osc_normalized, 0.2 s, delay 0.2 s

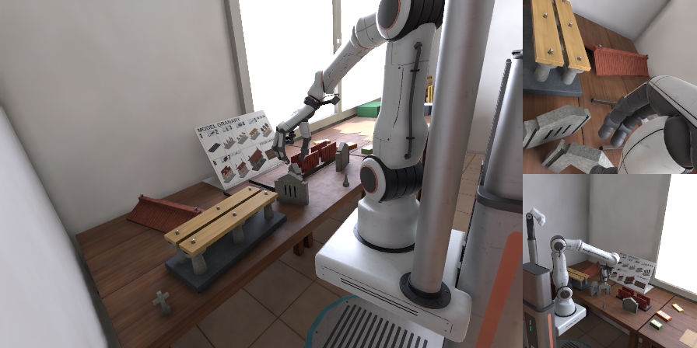R 419 -97 942, 2 3 -100, 63 78 4, 38, tips 21 36 177, 34 96 178, 9 96 177, -14 57 94, -30 56 84. Base. Camera -101 631 1255, 64 -67 -38, -75 -65 -13

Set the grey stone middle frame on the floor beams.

[0.002, -0.002, -0.102, -0.019, 0.001, 0.013, 0.62, 0.001, 0.007, 0.000, 0.000, -0.008, 0.001, 0.000, -0.010, -0.004, 0.000, 0.000, 0.000, 0.000, 0.000, 0.000, 0.000, 0.000, 0.000]
